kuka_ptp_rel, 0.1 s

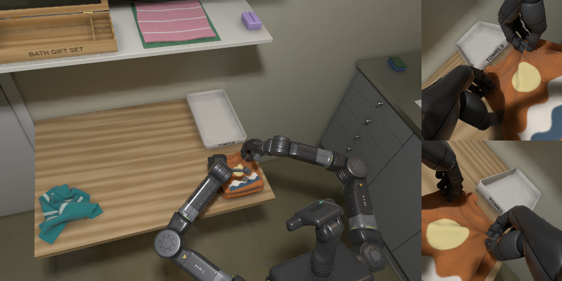R joints 122 25 -87 85 -105 68 -131, 667 -33 65, 2 9 -100, 96 28 4, 0, tips 16 44 122, 20 59 125, 4 58 125, -13 54 122, -28 55 109. L joints 108 37 -68 98 67 -75 41, 642 102 62, 7 -10 -99, -94 34 -10, 44, tips 15 -19 124, 21 -80 125, 4 -77 125, -13 -74 122, -28 -77 109. Torso joints 85. Base. Camera -48 537 1244, 56 -30 -77, -36 -93 9

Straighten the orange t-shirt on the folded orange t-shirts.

L: GRIP(21.8)
L: SET_thumb({thumb_x 0.3, thumb_y -4.5, thumb_z -1.7})
L: SET_index({index_x 0.3, index_y 2.6, index_z -0.6})
L: SET_middle({middle_x 0.0, middle_y 1.1, middle_z -0.5})
